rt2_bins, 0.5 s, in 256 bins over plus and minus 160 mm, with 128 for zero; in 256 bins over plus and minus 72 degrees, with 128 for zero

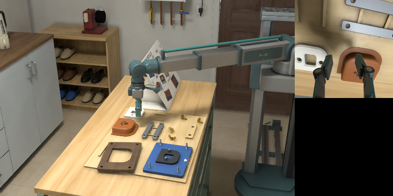R 483 -709 81, 0 0 -100, 98 19 0, 47. Base. Camera 2163 -218 996, -87 -23 -43, -25 97 -2

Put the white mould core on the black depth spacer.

0 97 102 113 128 128 115 129 128 128 128
